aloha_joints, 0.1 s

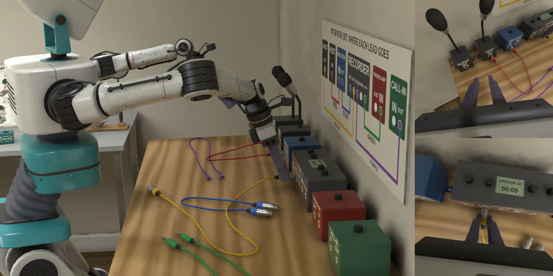R joints 107 38 -120 85 -94 65 73, 607 -278 42, 31 -14 -94, -41 -91 0, 19. L joints 86 41 -74 70 -86 63 -17, 684 189 154, 46 -45 -76, -70 -72 1, 29. Torso joints 283. Base. Camera -215 -1595 598, 39 88 -27, 91 -42 -4
[1.498, 0.711, -1.292, 1.229, -1.500, 1.096, -0.301, 0.22, 1.862, 0.658, -2.097, 1.481, -1.649, 1.128, 1.273, 0.15, 0.283, 0.000, 0.000, 0.000]

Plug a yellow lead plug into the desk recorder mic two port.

[1.498, 0.705, -1.293, 1.220, -1.499, 1.097, -0.304, 0.22, 1.843, 0.641, -2.089, 1.416, -1.640, 1.120, 1.231, 0.00, 0.283, 0.000, 0.000, 0.000]
